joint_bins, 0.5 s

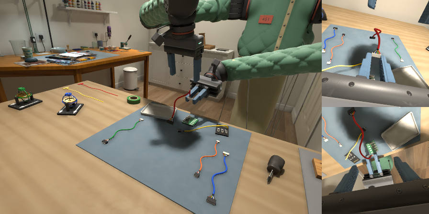R joints 79 34 -78 86 -87 103 -121, 833 -141 191, -26 3 -97, -11 -99 0, 82. L joints 81 17 -111 107 1 -83 109, 794 -119 99, 94 -9 -32, -9 -100 1, 19. Torso joints 701. Camera 1342 120 338, -75 -50 -43, -58 81 6

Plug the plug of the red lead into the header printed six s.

120 127 124 132 121 119 131 190 128 127 125 128 116 126 131 0 127
